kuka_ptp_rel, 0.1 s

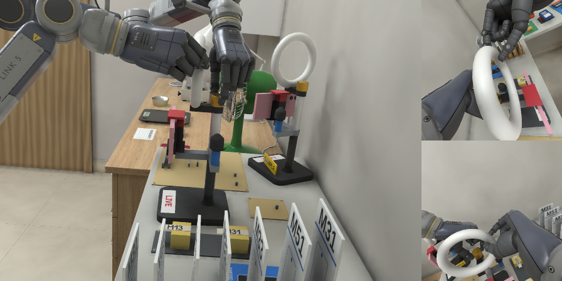R joints 11 49 -43 107 8 -70 87, 581 28 331, 46 73 -50, 89 -41 22, 8, tips 15 30 125, 16 61 126, 7 45 63, -10 43 56, -22 42 51. L joints 25 85 -59 57 91 -82 -29, 615 101 259, -7 -4 -100, -50 86 0, 11, tips 17 -29 124, 15 -65 125, 7 -43 70, -10 -40 62, -21 -39 56. Torso joints 585. Camera 733 -658 453, -15 92 -35, 98 20 9

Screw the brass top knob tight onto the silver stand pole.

R: GRIP(0.0)
L: PTP_REL {A1 -1.23, A2 0.38, A3 0.58, A4 -2.77, A5 1.05, A6 -1.58, A7 -4.27}
L: GRIP(0.0)
L: SET_middle({middle_x 0.1, middle_y -0.1, middle_z -1.7})
L: SET_ring({ring_x 0.1, ring_y 0.1, ring_z -1.8})
L: SET_little({little_x -0.5, little_y 0.0, little_z -1.6})
